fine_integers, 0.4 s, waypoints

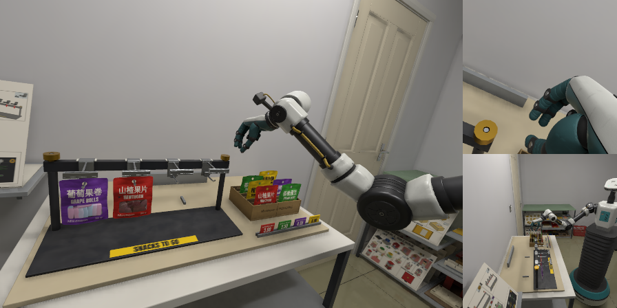R 636 -475 1090, 34 2 -94, 69 -69 24, 18, tips 15 30 124, 24 63 126, 6 63 125, -10 40 66, -22 39 59. Base. Camera 444 200 1230, 30 -92 -24, -93 -34 14
63620,-47516,108981,27331,11852,4911,1818,1531,2992,12421,2397,6301,12550,617,6320,12545,-1015,3997,6594,-2152,3886,5908,0,0,0

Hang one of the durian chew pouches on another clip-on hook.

56211,-60318,104977,28653,12522,4266,1835,1535,3003,12498,2323,6370,12552,615,6325,12542,-1021,3979,6561,-2101,3870,5859,-7,-5,-3
